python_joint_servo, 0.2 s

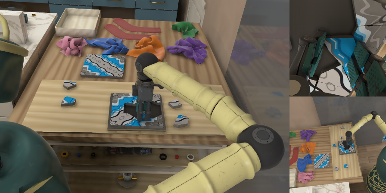R joints 106 28 86 109 105 89 -54, 640 31 868, -1 0 -100, -71 -71 0, 48. Torso joints 421. Base. Camera -63 -492 1615, 64 47 -60, 63 -77 6
arm.servo_j([1.848, 0.496, 1.508, 1.910, 1.831, 1.554, -0.950])
arm.gripper.move(0.048)
torso.move(0.421)
base.move(0.000, 0.000, 0.000)

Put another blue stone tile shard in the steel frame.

arm.gripper.move(0.063)
